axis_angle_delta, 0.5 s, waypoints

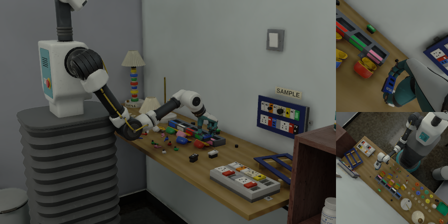R 576 -214 93, 0 0 -100, 100 6 0, 43, tips 15 17 124, 23 75 125, 6 75 125, -10 40 59, -21 40 53. Base. Camera -479 -1541 682, 51 81 -27, 84 -54 -1

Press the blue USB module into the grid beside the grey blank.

position: -7.1 -2.9 0.4; rotation: 0.02 0.01 1.00 26.2; gripper: 2.8; thumb: 0.1 1.9 -0.4; index: -0.1 -1.1 -0.2; middle: 0.0 -1.0 -0.3; ring: 0.0 0.1 -0.2; little: 0.0 0.1 -0.3
base: 0.0 0.0 0.0
